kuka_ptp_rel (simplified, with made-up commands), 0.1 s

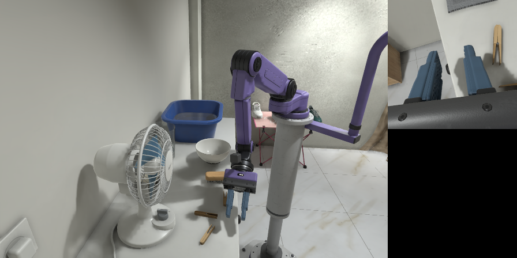R joints -9 -1 60 132 156 66 -5, 511 173 56, 67 50 -55, 60 -80 0, 31. Camera 918 534 557, -54 -73 -41, -80 60 -2

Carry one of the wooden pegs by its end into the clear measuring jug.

PTP_REL {A1 -0.87, A2 0.47, A3 -0.89, A4 0.74, A5 2.46, A6 -0.06, A7 1.17}
